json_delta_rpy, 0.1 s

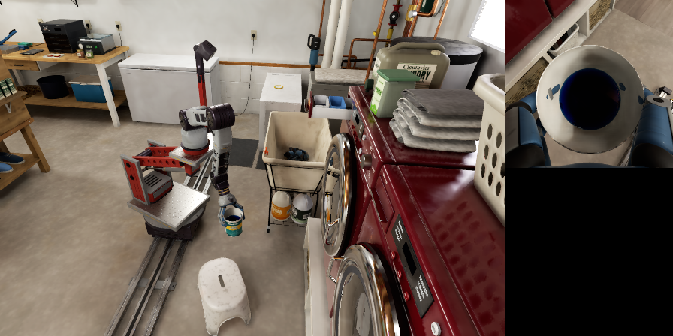R 714 -228 652, 53 -28 -80, -48 -88 0, 88, tips 19 -51 146, 18 53 147, -18 51 147, -18 -50 146. Base. Camera 1354 -1131 1785, -41 70 -58, 86 51 1

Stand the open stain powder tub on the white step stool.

{"arm": {"position": {"x": -6.6, "y": -10.3, "z": -19.8}, "rotation": {"roll": 0.0, "pitch": 0.0, "yaw": -1.4}, "grip": 0.58}}
